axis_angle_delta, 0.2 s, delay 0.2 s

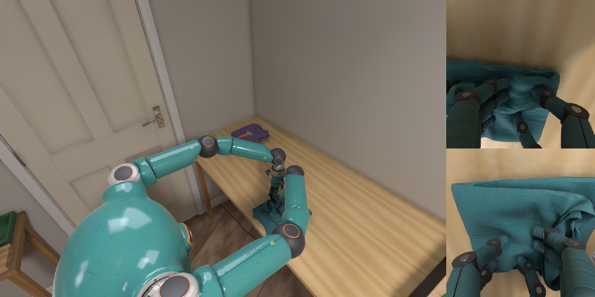R 622 -1 789, 0 14 -99, -100 -2 -1, 33, tips 0 -26 145, 12 24 147, -12 25 147. L 649 60 786, 1 -13 -99, 100 2 0, 34, tips 0 26 145, 12 -24 146, -12 -25 146. Base. Camera 113 -489 1654, 36 72 -59, 85 -52 -12

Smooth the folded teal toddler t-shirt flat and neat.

right position: -1.9 0.0 -0.1; rotation: 0.20 0.92 -0.33 0.1; gripper: 3.4; thumb: 0.0 0.0 0.0; index: 0.0 0.2 0.1; middle: 0.0 0.1 0.0
left position: 0.0 0.0 -0.3; rotation: 0.88 -0.25 -0.39 0.1; gripper: 3.5; thumb: 0.0 0.0 0.0; index: 0.0 -0.2 0.1; middle: 0.0 -0.1 0.0
base: 0.0 0.0 0.0
